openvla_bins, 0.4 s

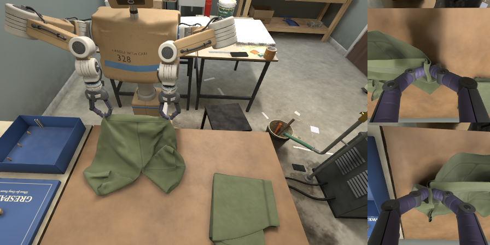R -370 -34 840, -3 74 67, 100 3 2, 0, tips 0 -7 143, 0 9 143. L -67 -24 852, -4 74 67, 100 2 4, 0, tips 0 8 143, 0 -8 143. Base. Camera 1630, 4 -65 -75

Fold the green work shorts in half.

138 109 72 105 127 127 0 128 128 128 128 128 128 138 110 67 105 131 130 0 128 128 128 128 128 128 128 128 128
